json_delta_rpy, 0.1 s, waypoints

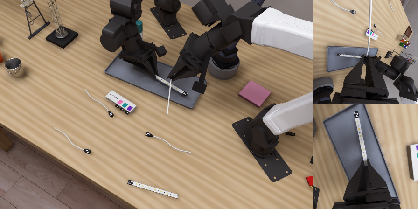R 233 -44 34, -20 33 -92, 89 46 -2, 10. L 239 76 150, 46 -38 -80, 56 -57 60, 11. Camera 505 520 741, -26 -52 -81, -91 42 2

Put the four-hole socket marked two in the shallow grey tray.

{"right": {"position": {"x": 0.2, "y": 0.1, "z": -4.6}, "grip": 0.00}, "left": {"position": {"x": 1.1, "y": -0.7, "z": -0.7}, "rotation": {"roll": 0.2, "pitch": 0.1, "yaw": 0.2}, "grip": 0.02}}
